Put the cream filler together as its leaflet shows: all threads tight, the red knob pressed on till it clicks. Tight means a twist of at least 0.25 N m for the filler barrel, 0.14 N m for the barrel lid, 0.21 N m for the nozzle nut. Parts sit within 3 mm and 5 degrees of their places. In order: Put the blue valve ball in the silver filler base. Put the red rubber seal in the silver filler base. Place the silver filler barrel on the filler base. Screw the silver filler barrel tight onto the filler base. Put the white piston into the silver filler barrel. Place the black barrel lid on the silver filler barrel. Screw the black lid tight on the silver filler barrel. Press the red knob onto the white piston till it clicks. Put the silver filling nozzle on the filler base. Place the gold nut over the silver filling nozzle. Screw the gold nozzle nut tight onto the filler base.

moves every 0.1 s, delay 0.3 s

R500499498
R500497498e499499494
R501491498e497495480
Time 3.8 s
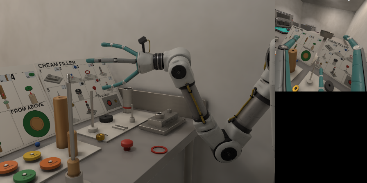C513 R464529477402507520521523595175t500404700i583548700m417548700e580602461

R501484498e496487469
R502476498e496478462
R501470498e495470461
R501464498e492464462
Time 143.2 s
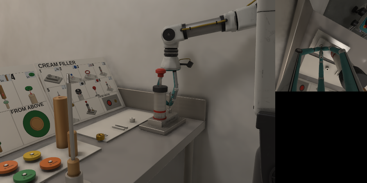C513 R534574510500600500445500416004t500492700i507504700m493504699e612481464

hold
hold
R500499498501501500500
R501500497501506500500
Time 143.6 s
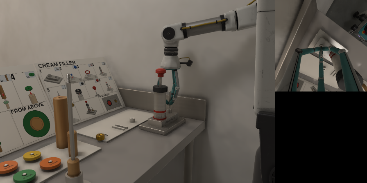C513 R534573510500600500450500414004t500492700i507504700m493504699e612481464

R501502497500510500500
R501503497500514500500
R500504498500516500500
R500505498500516500500
R500505498500516500500
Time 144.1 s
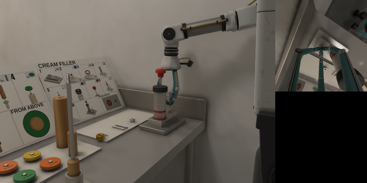C513 R534574510500600500444500417004t500492700i507504700m493504699e612481464

R501505498500516500500
R501505498500516500500
R500507498500516500500
R500506499500515500500
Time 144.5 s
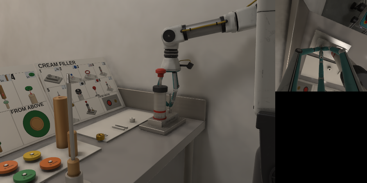C513 R534575510500600500431500428004t500492700i507504700m493504699e612482464

hold
hold
hold
hold
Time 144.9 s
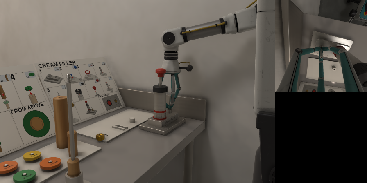C513 R534578510500600500420500440004t500492700i507504700m493504699e612483464

hold
Rt500505498i494496497m505497498
Rt500501500i499499500m501499500
Rt500499500i501500500m499500500
Rt500499500i501501500m499501500
Rt500498500i502501500m498501500
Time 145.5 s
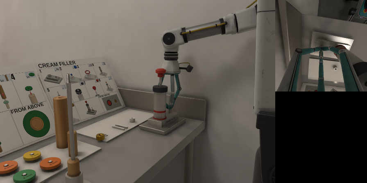C513 R534578510500600500418500442004t500491700i507504700m492504699e612483464

Rt500498500i502501500m498501500
Rt500493500i506503500m494503500
Rt500491500i508504500m493504500
hold
Ri503502500
hold
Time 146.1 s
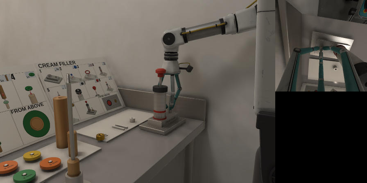C513 R534578510500600500418500442020t500483700i514508700m486508700e612483464

hold
R500495498
R500486498
R500473498
R500456498
R500441498
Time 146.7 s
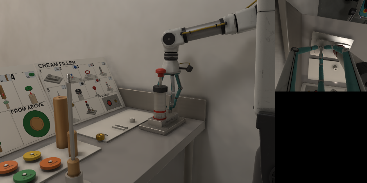C513 R534578510500600500418500442026t500480700i517510700m483510700e612483464

R499431498501501501500
R498426497
R494425497503501501500e501485501
R486426496505500502500
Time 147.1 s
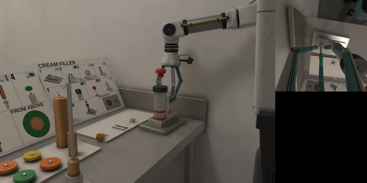C513 R534567510500600500418500443026t500480700i517510700m483510700e613480464

R474431494509501503500
R462441491513501506500
R450457488517502509500
R440473485519502511500t500498500i503501500m497502500
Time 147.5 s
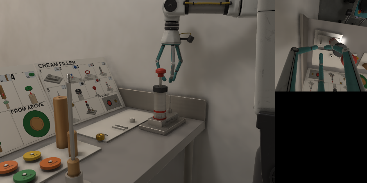C513 R532545510498600503418500443026t500480700i517510700m483510700e615476464

R434491482519502513500t500492500i508504500m493504500
R432505478516502514500m493504500
R435518474512502514500e476511506
R439526470507502512500
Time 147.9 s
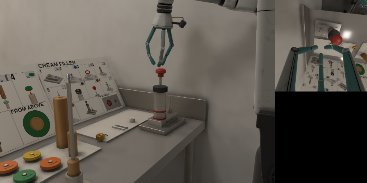C513 R518529509491598519417503445028t500480700i517510700m483510700e610475465

R444533465502502509500
R448538461498501506500
R454541458494501503500
R459543456491501500500
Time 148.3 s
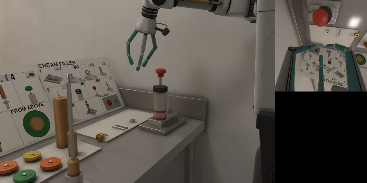C513 R497533503479592533415500447043t500472700i524514700m476514700e602478468

R464545454488501496500
R467546452486502493500
R470548451485502491500
R472549451485502489500e448520494
